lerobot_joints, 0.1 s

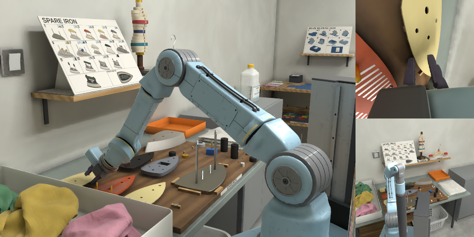R joints 73 54 4 94 -19 -15 -74, 313 -639 36, 35 -61 -71, 35 -62 70, 25. Torso joints 525. Base. Camera 686 522 513, -51 -83 -22, -85 52 0
{"j1.pos": 73.0, "j2.pos": 53.7, "j3.pos": 4.1, "j4.pos": 94.3, "j5.pos": -18.7, "j6.pos": -14.9, "j7.pos": -73.6, "grip.pos": 34, "t1.pos": 525.4, "forward.pos": 0.0, "left.pos": 0.0, "turn_left.pos": 0.0}

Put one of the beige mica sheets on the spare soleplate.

{"j1.pos": 73.2, "j2.pos": 54.7, "j3.pos": 4.7, "j4.pos": 91.7, "j5.pos": -19.7, "j6.pos": -13.1, "j7.pos": -73.7, "grip.pos": 34, "t1.pos": 525.4, "forward.pos": -0.1, "left.pos": 0.0, "turn_left.pos": 0.0}
